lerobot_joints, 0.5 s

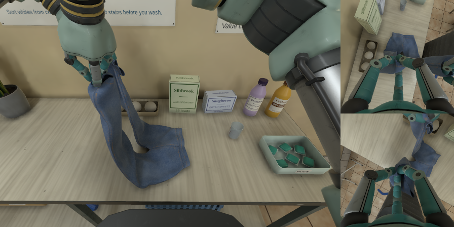R joints 120 -4 -79 82 -110 102 -26, 439 181 1264, 28 28 -92, -3 -95 -30, 2, tips 0 -11 145, 9 1 147, -6 4 147. L joints 110 39 -81 68 -92 112 -133, 571 180 1264, 6 -57 -82, -72 -59 36, 2, tips 0 5 146, 2 -8 146, -14 -3 144. Torso joints 407. Base. Head 0 42. Camera 111 3 1448, 74 0 -67, 0 -100 0
{"right_j1.pos": 119.6, "right_j2.pos": -4.4, "right_j3.pos": -78.8, "right_j4.pos": 82.5, "right_j5.pos": -110.5, "right_j6.pos": 102.4, "right_j7.pos": -26.1, "right_grip.pos": 2, "right_thumb_x.pos": 0.0, "right_thumb_y.pos": -11.3, "right_thumb_z.pos": 145.4, "right_index_x.pos": 9.1, "right_index_y.pos": 1.2, "right_index_z.pos": 146.7, "right_middle_x.pos": -5.6, "right_middle_y.pos": 3.7, "right_middle_z.pos": 146.6, "left_j1.pos": 109.9, "left_j2.pos": 38.7, "left_j3.pos": -81.3, "left_j4.pos": 68.3, "left_j5.pos": -92.3, "left_j6.pos": 111.5, "left_j7.pos": -132.6, "left_grip.pos": 1, "left_thumb_x.pos": 0.0, "left_thumb_y.pos": 4.6, "left_thumb_z.pos": 146.1, "left_index_x.pos": 2.1, "left_index_y.pos": -7.6, "left_index_z.pos": 145.7, "left_middle_x.pos": -14.2, "left_middle_y.pos": -2.7, "left_middle_z.pos": 143.8, "t1.pos": 406.9, "forward.pos": 0.0, "left.pos": 0.0, "turn_left.pos": 0.0, "pan.pos": 0.1, "tilt.pos": 41.9}

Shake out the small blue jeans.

{"right_j1.pos": 118.7, "right_j2.pos": -4.7, "right_j3.pos": -78.6, "right_j4.pos": 83.0, "right_j5.pos": -110.9, "right_j6.pos": 101.4, "right_j7.pos": -25.1, "right_grip.pos": 27, "right_thumb_x.pos": 0.0, "right_thumb_y.pos": 15.9, "right_thumb_z.pos": 127.0, "right_index_x.pos": -28.3, "right_index_y.pos": -16.0, "right_index_z.pos": 112.5, "right_middle_x.pos": 30.0, "right_middle_y.pos": -17.6, "right_middle_z.pos": 111.1, "left_j1.pos": 107.3, "left_j2.pos": 41.8, "left_j3.pos": -78.3, "left_j4.pos": 72.1, "left_j5.pos": -90.7, "left_j6.pos": 107.7, "left_j7.pos": -130.1, "left_grip.pos": 25, "left_thumb_x.pos": 0.0, "left_thumb_y.pos": -24.0, "left_thumb_z.pos": 124.4, "left_index_x.pos": -28.8, "left_index_y.pos": 16.2, "left_index_z.pos": 112.6, "left_middle_x.pos": 17.8, "left_middle_y.pos": 10.4, "left_middle_z.pos": 119.6, "t1.pos": 406.9, "forward.pos": 0.0, "left.pos": 0.0, "turn_left.pos": 0.0, "pan.pos": 0.1, "tilt.pos": 41.9}
